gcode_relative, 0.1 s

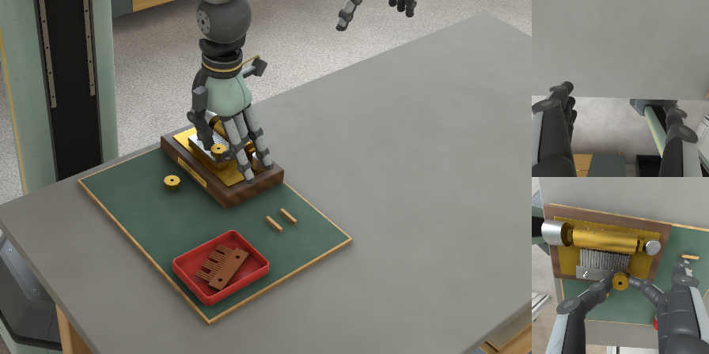R 459 21 81, 1 0 -100, 96 27 1, 19, tips 0 -19 144, 23 84 143, 0 17 146, -23 84 143. L 375 417 178, 0 0 -100, 0 -100 0, 126, tips 0 76 145, 23 -74 147, 0 -74 147, -23 -74 147. Base. Camera 1219 -528 830, -57 50 -65, 59 80 8

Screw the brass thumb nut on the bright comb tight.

T1 G91 G1 X0.0 Y0.4 Z0.0 A0.1 B-0.2 C1.4 S3.4
T1 M100 (thumb) 0.0 -3.1 1.3
T1 M100 (index) 0.0 -2.0 2.1
T1 M100 (middle) 0.0 3.9 1.9
T1 M100 (ring) 0.0 -1.2 1.8
